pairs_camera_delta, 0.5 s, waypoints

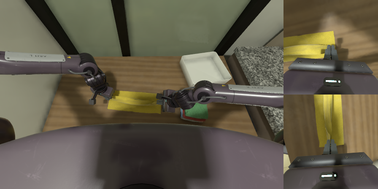R 101 45 661, -38 12 92, 9 -98 16, 2. L -205 21 686, 0 44 90, -95 -29 14, 1. Base. Head 0 64. Camera 721, 0 -43 -90

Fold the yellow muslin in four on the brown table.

R: position x=+4 y=-51 z=-10 rotation rx=-2.3 ry=-4.1 rz=+0.7 grip=-1 | L: position x=+2 y=-45 z=-6 rotation rx=-0.1 ry=+2.4 rz=+4.7 grip=-1 | base forward=+0 left=+0 turn_left=+0.0
